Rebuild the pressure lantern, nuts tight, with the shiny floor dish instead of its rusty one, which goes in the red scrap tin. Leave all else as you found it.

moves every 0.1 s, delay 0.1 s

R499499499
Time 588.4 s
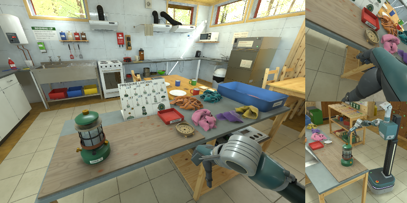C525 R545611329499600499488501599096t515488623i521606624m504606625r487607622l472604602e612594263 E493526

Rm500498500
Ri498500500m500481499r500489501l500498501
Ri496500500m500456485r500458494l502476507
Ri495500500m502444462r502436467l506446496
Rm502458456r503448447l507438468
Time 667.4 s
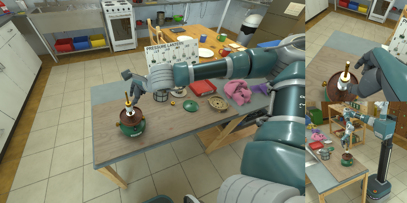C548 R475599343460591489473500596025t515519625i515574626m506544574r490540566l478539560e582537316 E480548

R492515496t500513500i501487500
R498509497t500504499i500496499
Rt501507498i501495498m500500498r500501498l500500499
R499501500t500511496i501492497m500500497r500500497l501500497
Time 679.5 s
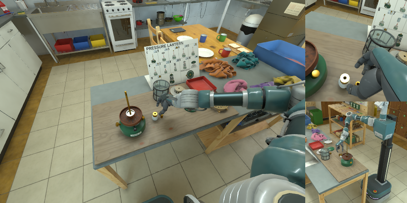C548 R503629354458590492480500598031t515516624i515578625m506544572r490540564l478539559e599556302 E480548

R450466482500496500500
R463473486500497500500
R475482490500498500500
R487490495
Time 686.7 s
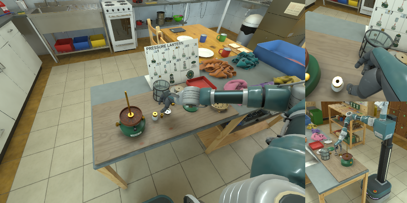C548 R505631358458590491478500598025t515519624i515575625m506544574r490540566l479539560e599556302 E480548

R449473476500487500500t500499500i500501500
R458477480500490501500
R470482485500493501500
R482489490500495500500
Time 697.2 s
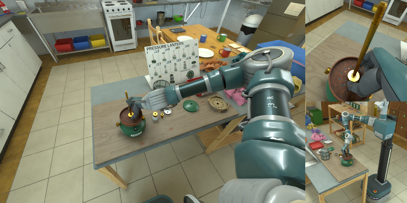C548 R470627342462591482457500590017t516524624i515568625m506545563r490543556l478542551e574547322 E480548

R500501498500511500500e505518499
R499501496500523500500t498500499
R500501494500538500500
R499500493500549500500e460519517
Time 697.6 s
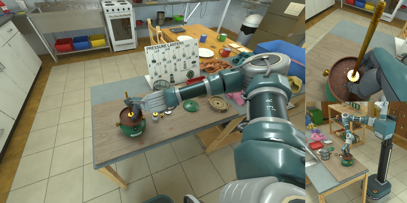C548 R470626342460591486467500594018t515523623i515569624m506545563r490543556l478542551e575552322 E480548

R497500492500557501500e441516522
R496500492501560501500e428519520
R496502492500561500500t501498501i500501501m500499504r500498504l501498502e420510515
R496501493500562499500i500502500m500499505l501498503e415487509
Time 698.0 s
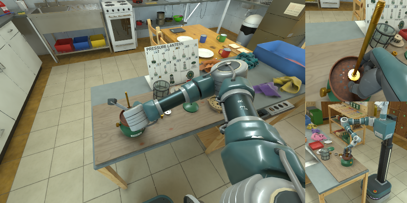C548 R470627341461590518544501590018t514524623i515569624m506545563r490543556l478542551e554561329 E480548

R495500494500562498500i500502500m500499505r500499504e418473502
R495500495500562498500t500498501r500500502
R495500498500563499500l500500501
R496501499499563500500m500500502r500500502l500500502
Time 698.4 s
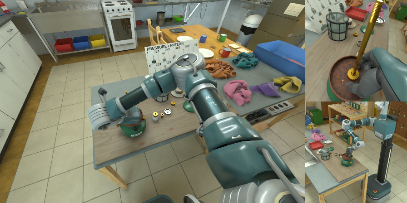C548 R470627340489590541597501524020t515522624i516571625m506543568r490541560l479540554e524556331 E480548

R495501500500562500500m500500502
R494501501500561500500e465477492
R495501503500561500500r500499501l500500501e474477493
R497500506500562501500t499500500e491496497
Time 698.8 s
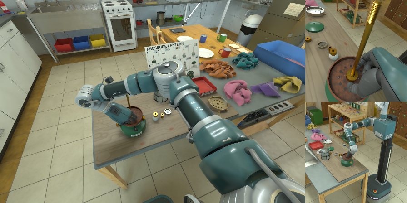C548 R470627339525591534581500441020t516522624i516571625m506543570r490541562l478540556e510557328 E480548

R498500506500562501500i500501501m500500501r500499501l500500501
R500501506500562501500r500500501
R501501506500562501500
R503501506500562501500l501499501
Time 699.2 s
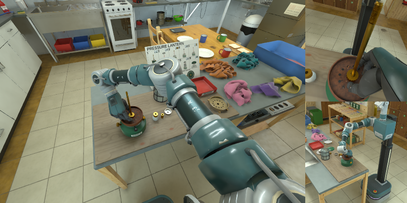C548 R469627340542591503507500400020t515522624i516572625m506543571r490540563l478540557e511559327 E480548

R504501505500562500500
R504501504500562501500t499499500
R504501503500562501500
R504501502500562501500t499500500i499499500m500500503r500500503l500500502
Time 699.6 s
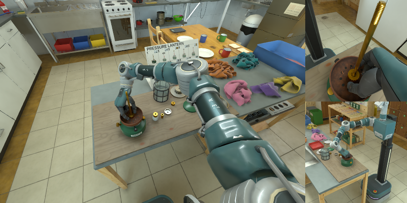C548 R470627341530591470429501430020t515522624i516572626m506543571r490541564l479539558e534560331 E480548

R503501500500554501500t500504500i499495500
R503501499500542501500r500500502
R501501498500525501500t501504500i500494500
R500501499500511501500t500504500i500495500
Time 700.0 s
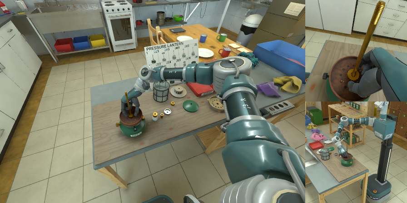C548 R469627342504591458400501491017t515524624i515569626m506543573r490540566l479539559e559557328 E480548

Ri500499499
Rt500504499i500494498
Rt500510498i501489497m500500498r500500497l500500498
Rt501516496i503484496m500500497l501500497
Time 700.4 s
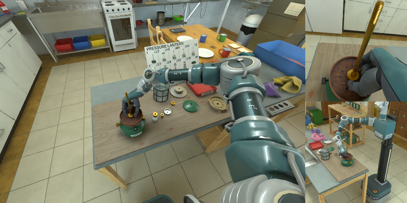C548 R470627342497590457400500506014t515526624i515566625m506543574r490540566l479539559e563556327 E480548

Ri503485496m500500497r500500497
R499501498501492500500t500516495i502484495m500500497r500500497l501501497
R498501498501479500500t500515496m500500497r500500497
R496501498501463500500m500500497r500500497l500500498
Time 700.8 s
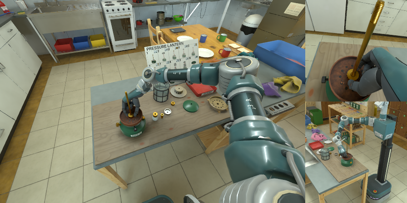C548 R469627342500591458400500499011t516528624i515565625m507544570r490540562l479540556e562556327 E480548

R496501497500449500500m500500497r500500497l500500498
R496501496500440499500
R496501494500438499500t499515496m500500497r500501497l500501498
R497500493501438499500
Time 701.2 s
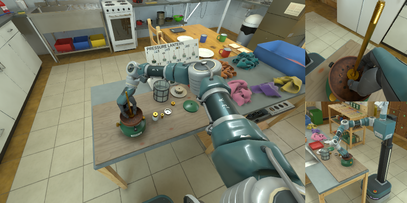C548 R469627341528591468425500434011t516528624i515565625m507544567r490540559l479540553e540561331 E480548

R499500492501437499500
R500500492501437499500m500501498r499501499l500501499
R500500492500438499500
R501500493500438499500
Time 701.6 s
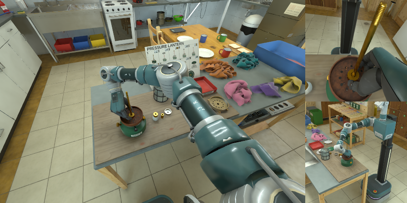C548 R470627340541591501502500400012t516527624i515564625m507544564r490542557l478541552e515561328 E480548

R502500493500437499500m500501499r500501499l500500499e484480496
R503500494501437499500
R503499495501438499500
R504499496500438499500
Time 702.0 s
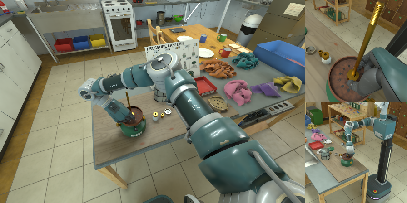C548 R470627340529591530571501430012t516527624i515564625m507545563r490542556l478542551e508553327 E480548

R504500497500438499500
R504499499500438500500
R504499500500439500500t498515495e534478505
R503500501500439500500e543482505
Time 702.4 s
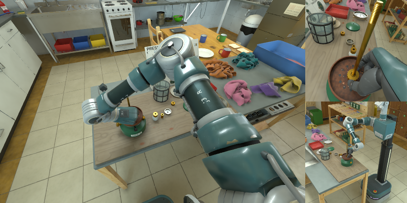C548 R471627340491591541598501520012t516528624i515565625m507545563r490543556l478542551e514543328 E480548

R502500503501438500500
R502499503500438500500e566489501
R501500503500439499500t500513497i503485496e586508499
R501500504501441500500t500509498i502488497e593523491
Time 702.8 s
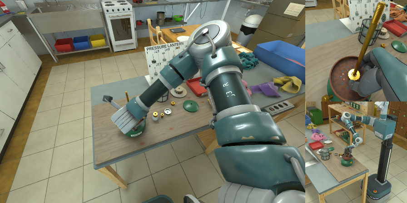C548 R471627341463591519548501588012t514529624i515565625m507545563r490543556l478542551e535536330 E480548

R500500504501444500500t500511497i502486496e588529483
R499500504501450500500t500507498i501492498e569528480
R498500503501459500500t500501500i500499500e544519484
R498500502501472501500t499500500i500501500e523510490
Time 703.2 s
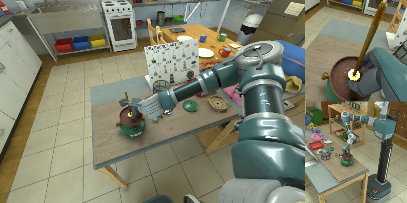C548 R470627341460591489475501597013t515527624i515565625m507545563r490543556l478542551e568545324 E480548

R498499501500486501500t499499500i500502500
Rt499499500i500503500
Rt499498500i500503500
R500500500t500496500i500505500m500499504r500498502l500499501
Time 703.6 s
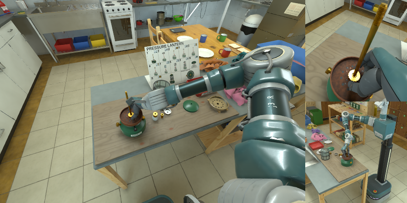C548 R470626341462591482457500590016t514525624i515567625m507545563r490543556l478542551e574547322 E480548

Rt500495500m500499506r500498506l501498505
Rr500500505l500499504
R500500499t501499500m499500506r500500503l501499503
Rm499500505r500500502l500500502
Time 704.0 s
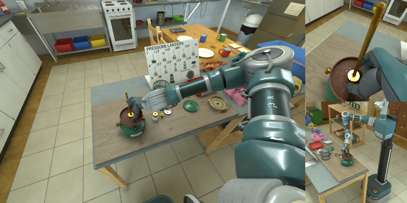C548 R470627341462590482457500590022t514521624i515572625m507544568r490541561l478540555e574547322 E480548

Rm500499505r500500502
Rr500500502l500500502
Rm500500502r500500502
R500500499500501500500r500500502l501500502
R500500498500511500500r500500502
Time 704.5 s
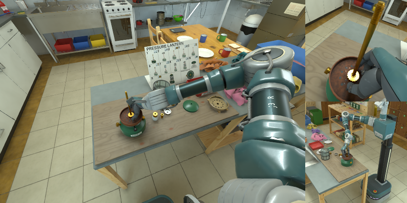C548 R470627342462590482457500590022t515521624i515572625m507543574r490541563l478540557e574547322 E480548

R500500497500523500500
R500500494500537500500r500499501l500500501
R500500493500547500500r500499501
R498500493500554500500e445521520
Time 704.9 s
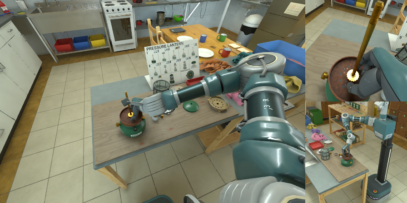C548 R471627342459590490478501597022t515521624i515572625m506544574r490541565l479540559e572553323 E480548

R497500493501559500500e430521520
R496500493500561500500e421508516
R495500492500562499500e414490509
R495500494500562499500
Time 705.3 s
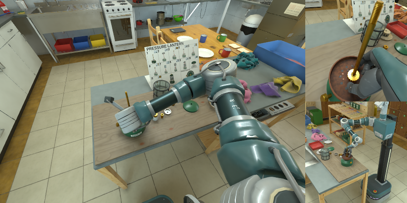C548 R471627340465590525561502579022t515521624i515572625m506544574r490540566l478540559e546560331 E480548

R495500495500562499500
R496501496499562499500
R495499498499561500500
R493499500500561500500
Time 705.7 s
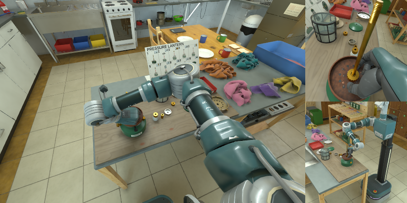C548 R471628340498591542600500504021t515521624i515572625m506544574r490540566l478540559e521563330 E480548

R494499501500561500500
R496499503500561500500e474479494
R497500504500561501500e486485496
R497499506501561502500e502502501
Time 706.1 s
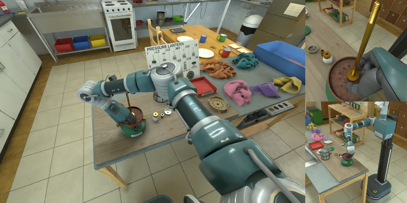C548 R470627339532591528567499426021t516522624i515572625m506544574r490540566l478540559e509558327 E480548

R500501505499561501500e518516505
R502500506500561501500
R502500506500561501500
R503500505500561501500
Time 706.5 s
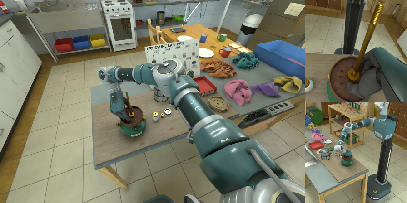C548 R470626341542591494487500401022t515521624i515572625m506544574r490540566l478540559e515559328 E480548

R504500504500561501500
R505500503501561501500
R505500501501561501500
R504500500501554501500t500504500i500495500
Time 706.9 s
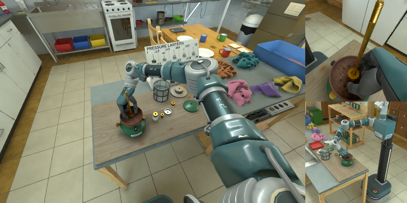C548 R470627342523590464416500446021t515521624i515572625m506544574r490540566l478540559e541559331 E480548

R503500498500542501500
R501499498500526501500i500495500
R500499498501512501500t500503500i500495500
Rt500503500
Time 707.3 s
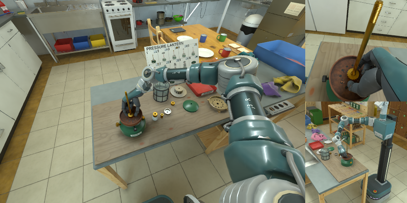C548 R470626342498590457400500504016t516525624i515568625m506544574r490540566l478540559e562556327 E480548

hold
Ri500496499
Rt500508498i501491497m500500497r500500498l501500498
Rt501513497i502486496r500500497
Rm500500497l501500497
Rt501513497i502486496m500500497r500500497
Rm500500497r500500497l500500498
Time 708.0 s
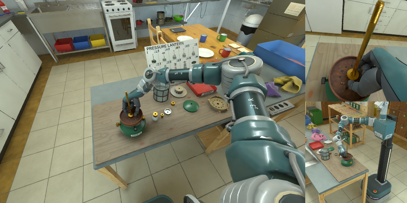C548 R470626342497591458400500507012t516527624i515565625m506544572r490540564l479540557e564555327 E480548

R500500497t501514496i502485495m500500497l500500498
Rm500500497r500500497l500500498
Rm500500497l500501498
Rm500500497r500501497l500501498
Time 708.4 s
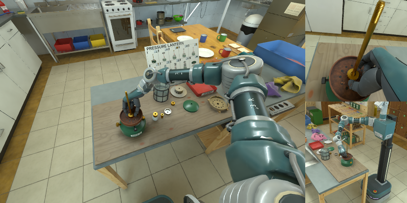C548 R470626342497591458400499507011t515528624i515565625m506544567r490540560l479540554e564555326 E480548

R499500498500497500500m500500497l500501498
R498500498500486500500
R497500498500473499500m500501498r500501498l500501498
R496500497500457499500
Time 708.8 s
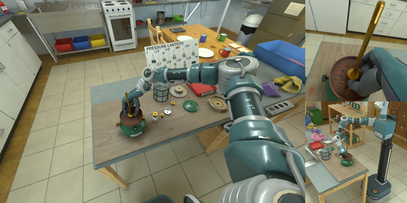C548 R470626342502591458400499494011t515528624i515565625m506544564r490541558l478541552e561556327 E480548

R496500496500445499500
R496500495500440499500i503483495r499502499
R497500493500439499500
R498499492500438499500
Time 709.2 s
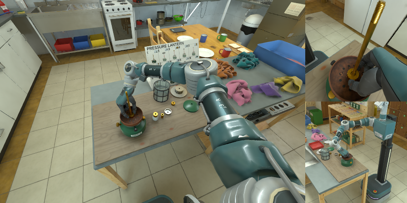C548 R469626341530591471431499427012t515528624i515565625m506545563r490542556l478542551e537560331 E480548

R500499491501438499500
R501499491501438499500
R502499492501438499500
R503499493501439498500i502486496
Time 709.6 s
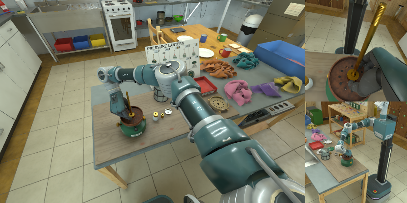C548 R470626340541591505512500401013t515526624i515563625m506545563r490543556l478542551e514560328 E480548

R504499493501439499500
R505499494501439499500e497476499
R505499496500439499500e504472500
R505499497500439499500t501516496i502487496
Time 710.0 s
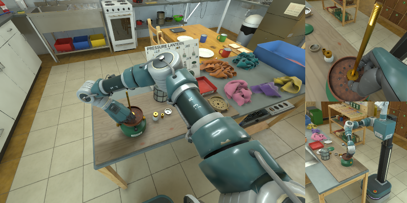C548 R470626339526591533577501437013t515526624i515563625m506545563r490543556l478542551e509552327 E480548

R505499499500439499500
R505499500500440500500
R504499502500440500500
R503499503501439500500
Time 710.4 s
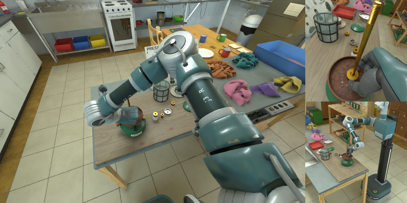C548 R471626340488591540596500529012t515528624i515564625m506545563r490543556l478542551e516541328 E480548

R503499504501439500500e558486503
R501499504500439500500e578505502
R500500505500440500500t503512497i502487496e595523497
R499500505501442500500t503510498i502489497e593528488
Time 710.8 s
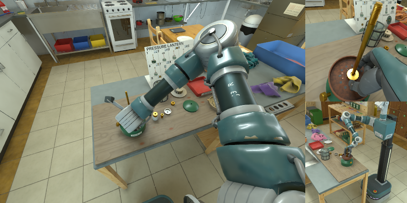C548 R471626341461591516540501592011t514528624i515565625m506545563r490543556l478542551e539536329 E480548

R498499505501445500500e580530480
R497499504501453500500t500505499i501496499e557523481
R497499502501463501500t499501500i500501500e537518485
R497499500501478501500t499500499i500502500
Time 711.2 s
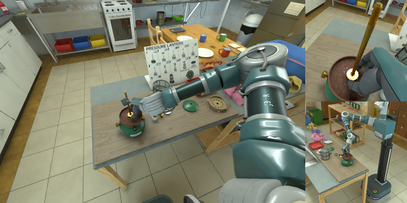C548 R470626341460591489476501597012t515527624i515564625m506545563r490543556l478542551e570546324 E480548

R498500499501491501500t499499499i500502500
Rt500498500i500502500
Rt500496500i500505500
Rt501495500m500499505r500499502l500499501
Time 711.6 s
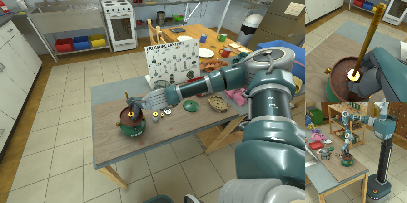C548 R470626341462591482457500590017t514524624i515568625m506545563r490543556l478542551e575548322 E480548

R500500498500505500500t501497500m500500506r500498506l501498505
R500500497500517500500m500500506r500498505l500498504
R500500496500530500500i500501500m500500506r500497505l501499506
R500499494500543500500m500500502r500498503
